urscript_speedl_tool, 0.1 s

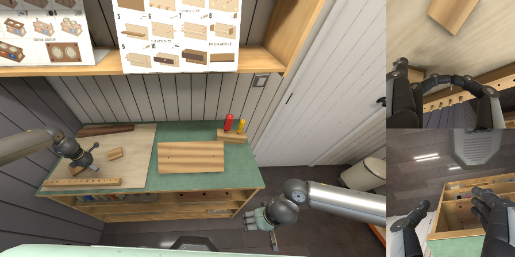R 286 743 113, -1 100 0, -100 -1 4, 83, tips 0 -51 145, 23 49 146, 0 50 147, -23 50 147. L -548 713 373, -6 99 11, 85 11 -52, 0, tips 0 10 129, 23 -87 141, 0 -6 130, -23 -91 139. Base. Head 2 47. Camera 1643, 0 73 68, 100 0 0

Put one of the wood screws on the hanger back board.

speedl(in_tool([0.000, 0.000, 0.000, 0.00, 0.00, 0.00]), a=5) # right
rq_move(85) # right
set_thumb([0.000, 0.000, 0.000]) # right
set_index([0.000, 0.000, 0.000]) # right
set_middle([0.000, 0.000, 0.000]) # right
set_ring([0.000, 0.000, 0.000]) # right
speedl(in_tool([0.096, 0.076, -0.033, -0.29, 0.36, 0.54]), a=5) # left
rq_move(255) # left
set_thumb([0.000, 0.000, 0.000]) # left
set_index([0.000, 0.000, 0.000]) # left
set_middle([0.000, 0.000, 0.000]) # left
set_ring([0.000, 0.000, 0.000]) # left
set_base([0.000, 0.000, 0.00])
set_head([0.00, 0.00])
